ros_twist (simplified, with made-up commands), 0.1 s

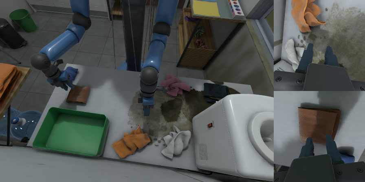R 515 -298 863, 2 14 -99, 32 -94 -12, 30. L 606 178 895, 38 7 -92, -90 -18 -39, 29. Base. Camera 823 145 1540, -45 -5 -89, -14 99 2

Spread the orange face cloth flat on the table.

right_twist: {linear: {x: -0.001, y: 0.059, z: 0.063}, angular: {x: -0.25, y: -0.18, z: 0.58}}
right_gripper: {position: 0.030}
left_twist: {linear: {x: 0.135, y: 0.023, z: 0.014}, angular: {x: 0.00, y: 0.09, z: 0.47}}
left_gripper: {position: 0.029}
cmd_vel: {linear: {x: 0.000, y: 0.000}, angular: {z: 0.00}}
